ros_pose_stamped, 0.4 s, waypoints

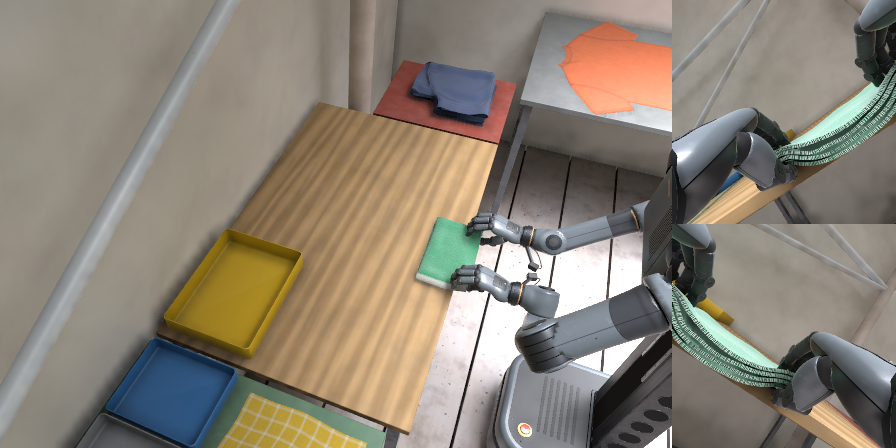R 489 -143 19, 75 0 -67, 67 0 75, 21, tips 17 28 124, 25 66 124, 6 65 125, -14 65 121. L 486 39 21, 75 1 -66, -66 -1 -75, 22, tips 17 -28 124, 25 -67 125, 6 -66 125, -14 -62 121. Base. Camera 479 953 1234, 25 -61 -75, -92 -38 0
right_pose: {position: {x: 0.4887, y: -0.1429, z: 0.0189}, orientation: {x: 0.648, y: 0.643, z: 0.288, w: 0.290}}
right_gripper: {position: 0.0207}
right_thumb: {thumb_x: 0.0170, thumb_y: 0.0280, thumb_z: 0.1239}
right_index: {index_x: 0.0252, index_y: 0.0657, index_z: 0.1244}
right_middle: {middle_x: 0.0056, middle_y: 0.0648, middle_z: 0.1246}
right_ring: {ring_x: -0.0142, ring_y: 0.0649, ring_z: 0.1207}
left_pose: {position: {x: 0.4864, y: 0.0392, z: 0.0213}, orientation: {x: -0.650, y: 0.639, z: -0.290, w: 0.292}}
left_gripper: {position: 0.0218}
left_thumb: {thumb_x: 0.0172, thumb_y: -0.0282, thumb_z: 0.1238}
left_index: {index_x: 0.0253, index_y: -0.0672, index_z: 0.1252}
left_middle: {middle_x: 0.0056, middle_y: -0.0659, middle_z: 0.1253}
left_ring: {ring_x: -0.0139, ring_y: -0.0617, ring_z: 0.1211}
base: {forward: 0.0000, left: 0.0000, turn_left: 0.000}

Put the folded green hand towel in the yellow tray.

right_pose: {position: {x: 0.4875, y: -0.1424, z: 0.0181}, orientation: {x: 0.647, y: 0.644, z: 0.288, w: 0.289}}
right_gripper: {position: 0.0000}
right_thumb: {thumb_x: 0.0169, thumb_y: 0.0363, thumb_z: 0.1230}
right_index: {index_x: 0.0250, index_y: 0.0593, index_z: 0.1245}
right_middle: {middle_x: 0.0056, middle_y: 0.0563, middle_z: 0.1242}
right_ring: {ring_x: -0.0139, ring_y: 0.0573, ring_z: 0.1208}
left_pose: {position: {x: 0.4854, y: 0.0391, z: 0.0201}, orientation: {x: -0.650, y: 0.639, z: -0.289, w: 0.292}}
left_gripper: {position: 0.0000}
left_thumb: {thumb_x: 0.0172, thumb_y: -0.0360, thumb_z: 0.1239}
left_index: {index_x: 0.0240, index_y: -0.0565, index_z: 0.1247}
left_middle: {middle_x: 0.0056, middle_y: -0.0565, middle_z: 0.1249}
left_ring: {ring_x: -0.0136, ring_y: -0.0537, ring_z: 0.1211}
